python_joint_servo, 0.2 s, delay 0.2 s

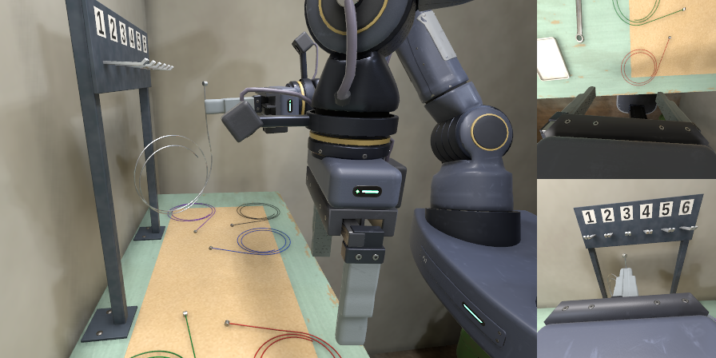R joints 1 28 29 125 -158 59 -43, 557 -71 292, 99 15 -7, 16 -99 0, 0. L joints -13 20 0 108 -23 59 26, 413 167 159, 0 0 -100, 0 -100 0, 110. Torso joints 506. Camera 484 411 333, -3 -95 -30, -100 2 3
right.servo_j([0.023, 0.483, 0.499, 2.182, -2.763, 1.024, -0.753])
right.gripper.move(0.000)
left.servo_j([-0.234, 0.345, -0.002, 1.884, -0.399, 1.033, 0.458])
left.gripper.move(0.110)
torso.move(0.506)

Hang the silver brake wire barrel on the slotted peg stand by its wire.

right.servo_j([0.027, 0.526, 0.481, 2.083, -2.815, 1.025, -0.753])
